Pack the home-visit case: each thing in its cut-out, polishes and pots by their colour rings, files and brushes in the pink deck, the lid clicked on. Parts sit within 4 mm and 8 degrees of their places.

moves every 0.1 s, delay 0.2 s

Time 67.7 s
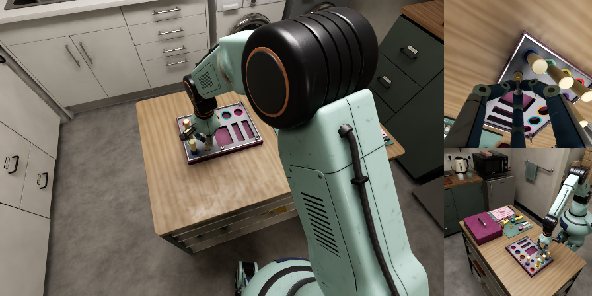C558 R492653355500600500468500595009t500487646i511506646m490506646e526535299 E507559

R500505500
R500508500
R500510500
R500507500
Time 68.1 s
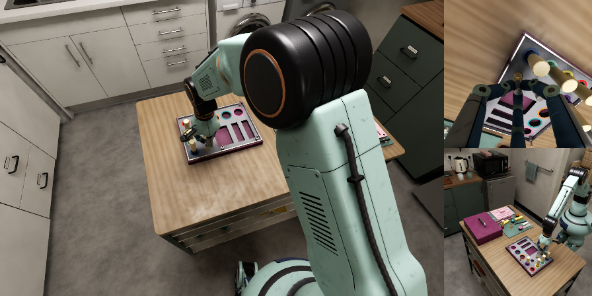C558 R492656355500600500468500595009t500487646i511506646m490506646e525536300 E507559

hold
hold
Rt500505498i493497497m506496497
Rt500499500i499500500m501500500
Rt500498500i502501500m498501500
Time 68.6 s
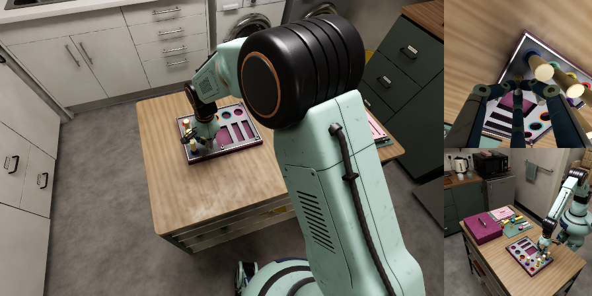C558 R492657355500600500468500595011t500486646i512507646m489506646e525537301 E507559

Rt500496500i503502500m496502500
Rt500494500i505503500m493504500
Ri505503500
hold
hold
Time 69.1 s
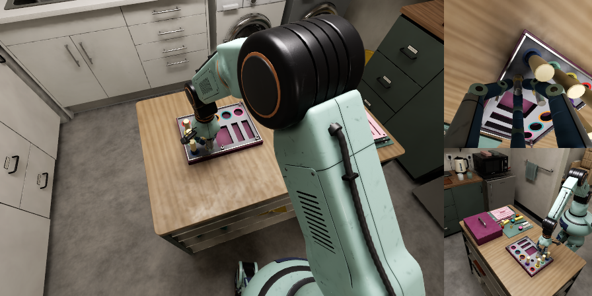C558 R492658355500600500468500595023t500480646i516509646m483509646e525537301 E507559

R500495500i501501501
R500487500t500500501
R505480502
R514476505
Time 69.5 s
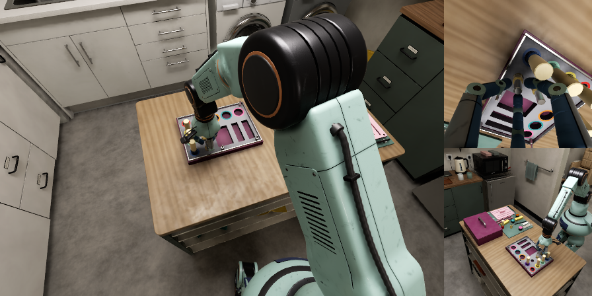C558 R492656355500600500468500595026t500479646i518510646m482510647e525537300 E507559

R527479509500501500500
R540489514500502500500
R548496516500502500500
R551499517500502500500
